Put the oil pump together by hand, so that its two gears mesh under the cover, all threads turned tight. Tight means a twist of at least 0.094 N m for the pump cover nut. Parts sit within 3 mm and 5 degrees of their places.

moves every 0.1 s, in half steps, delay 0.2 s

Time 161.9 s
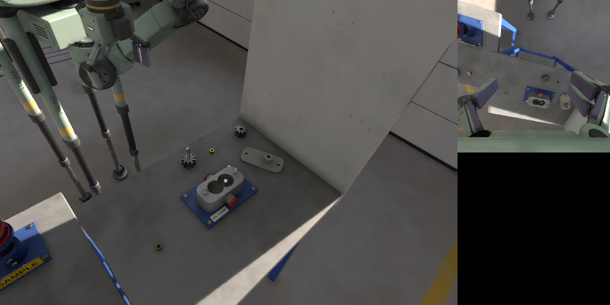C548 R445593392500600500555500584120e477576464

hold
B499497500
B497490500
B495480500
B494473500
B493468500
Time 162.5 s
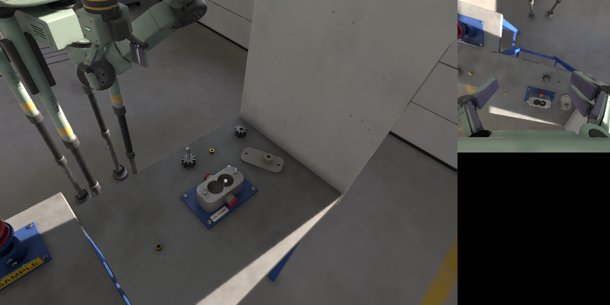C548 R442593390500600500555500584120e474576462

B492468500
B493472501
B495480501
B497489500
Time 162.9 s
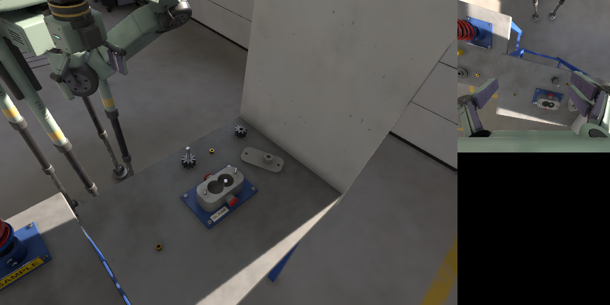C548 R432593380500600500555500584120e464576452

hold
hold
hold
hold
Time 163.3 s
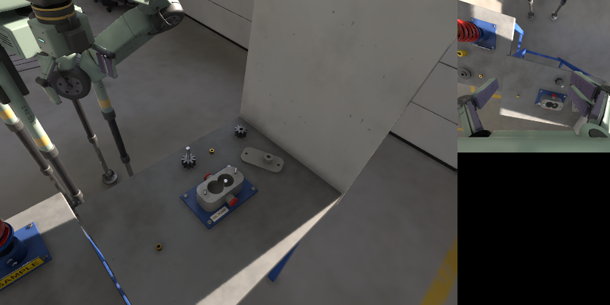C548 R430593378500600500555500584120e462576450

hold
hold
hold
R518510509500496500460
R540520520500490500460
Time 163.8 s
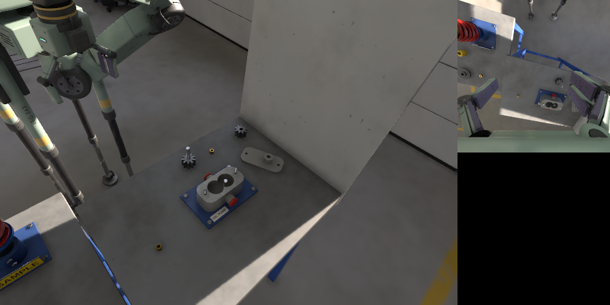C548 R430593378500600500555500584120e462576450

R561532529500484500460e508528549
R575540536500480498460e504532562
R582544541500478498460e504538564
R584546541500478498460e491526568
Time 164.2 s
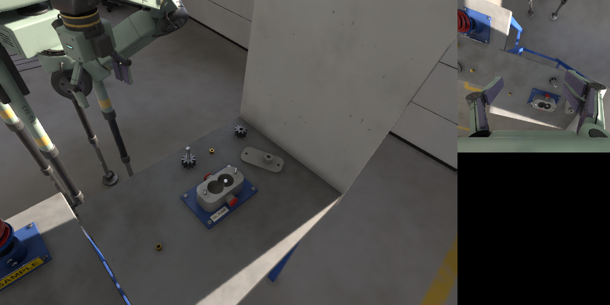C548 R442599384500600500545500589097e463582460

R586546541500478498468e479514572
R584544541500480498500e485522559
R584546541500478498500e482516554
R583546539500478498500e475504549
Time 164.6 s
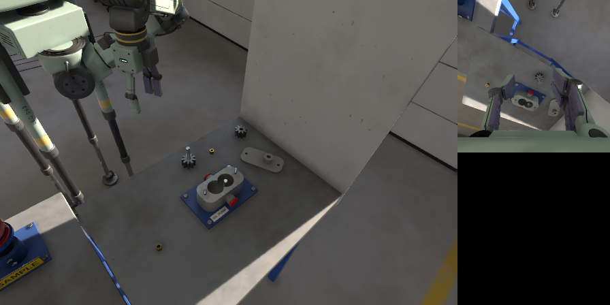C548 R461610393501600499530500595060e461588475

R584546543502478498500e482512541
R584546541500478498500e493526532
R586548541500478498500
R584548541500478498500
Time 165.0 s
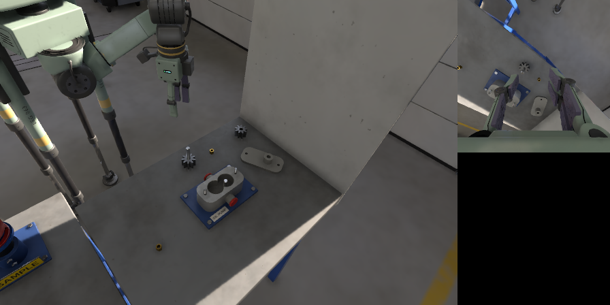C548 R479620402501600500513500599056e458591484

R581548539500478498500
R583550539502478498500e494506513
R583550539501478496500e489492510
R581548539499478496500e497504507
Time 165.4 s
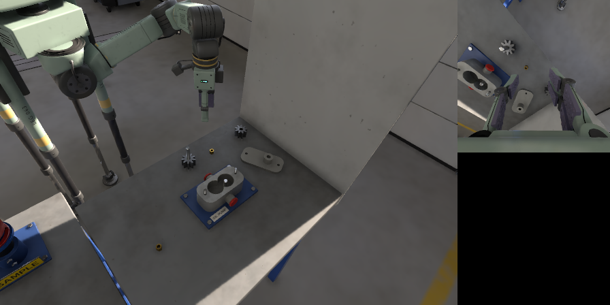C548 R498631411501600500497500600056e458597488

R579552536500478498500
R574554533500480498500
R554544524499484496500
R533534515501488496500
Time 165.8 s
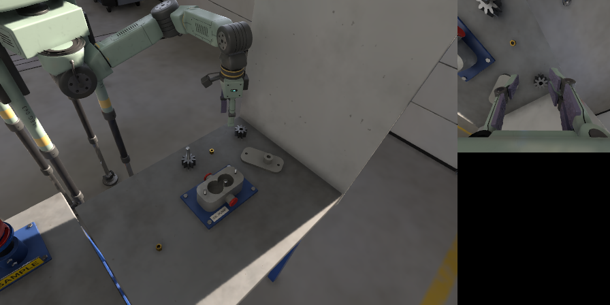C548 R515643419502600501480500598056e459600488

R515518506
hold
R500498498500500500500
R500498498
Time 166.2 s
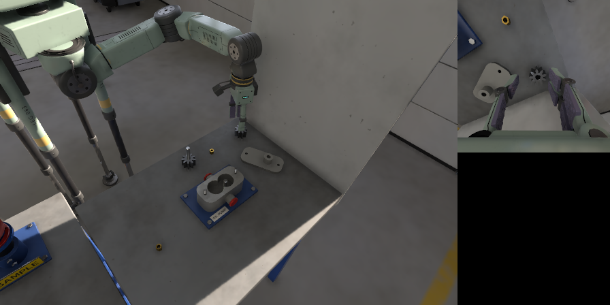C548 R520648422503600501475500597056e460602488

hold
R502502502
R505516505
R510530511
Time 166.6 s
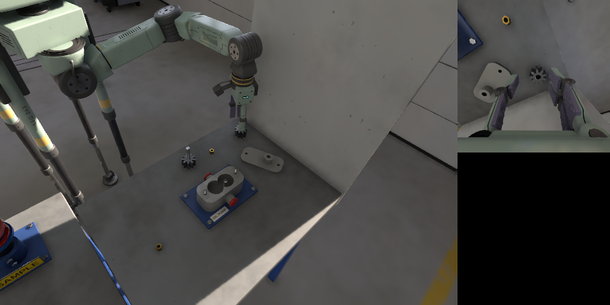C548 R520648422503600501475500597056e460602488

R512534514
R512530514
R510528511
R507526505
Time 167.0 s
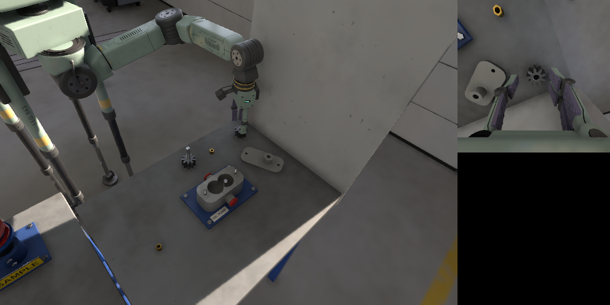C548 R522654424503600501475500597056e460606489

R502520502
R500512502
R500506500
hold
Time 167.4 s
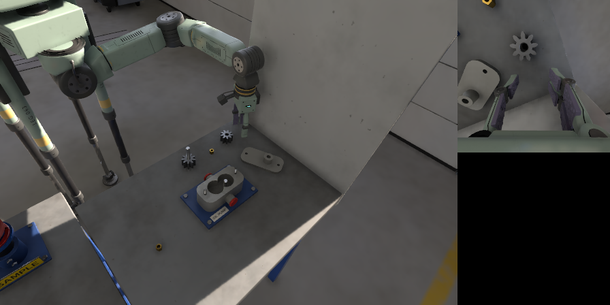C548 R523659425503600501475500597056e460608490

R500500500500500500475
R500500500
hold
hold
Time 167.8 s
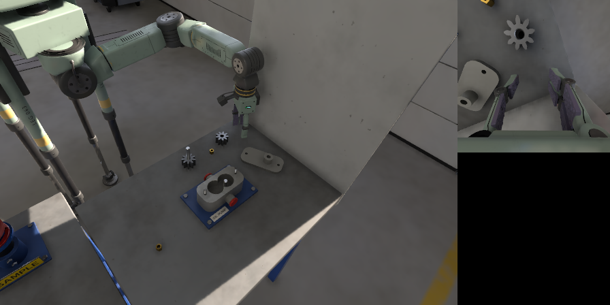C548 R523659425503600501475500597052e460608490

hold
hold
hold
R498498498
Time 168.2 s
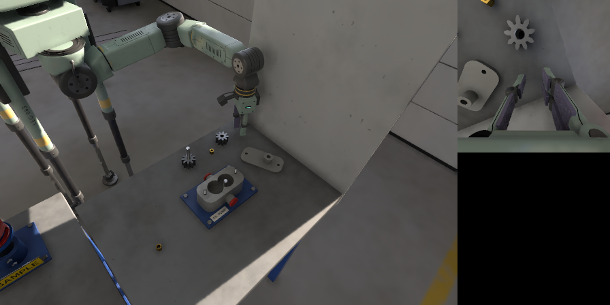C548 R523659425503600501475500597031e460608490

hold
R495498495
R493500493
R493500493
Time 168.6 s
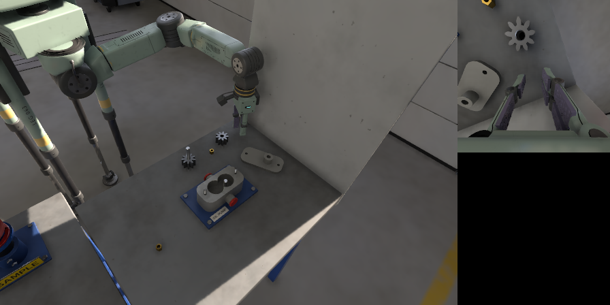C548 R523659424503600501475500597031e460608490

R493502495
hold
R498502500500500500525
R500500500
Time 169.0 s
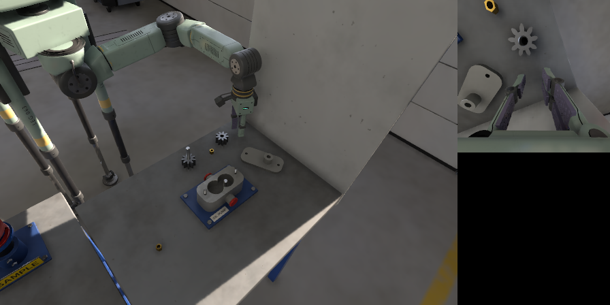C548 R521659423503600501475500597031e460608490

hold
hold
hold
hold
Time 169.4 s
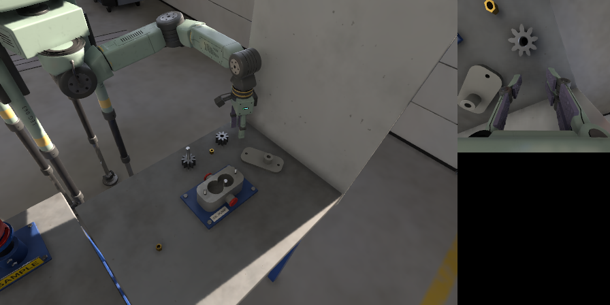C548 R521659423503600501475500597054e460608490

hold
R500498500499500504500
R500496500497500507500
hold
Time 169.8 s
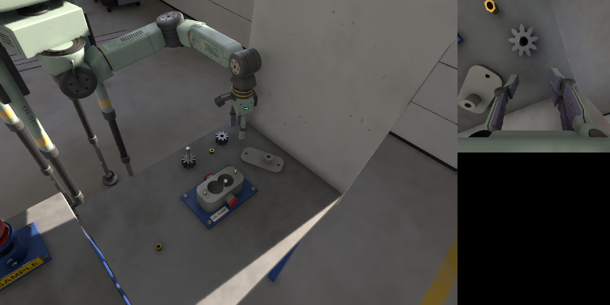C548 R521659423502600501475500597056e460608490

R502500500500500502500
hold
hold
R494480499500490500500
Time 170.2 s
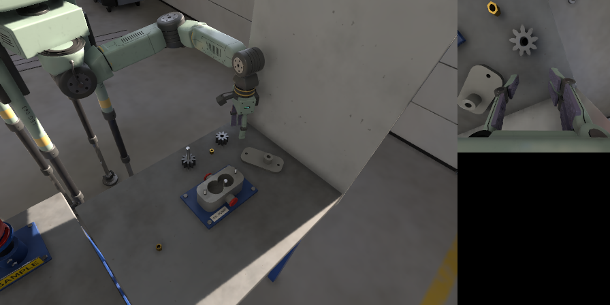C548 R522659423500600500475500597056e461608489

R483462493500474500500
R458460476500450500500
R435468464500430500500
R440486467500436500500
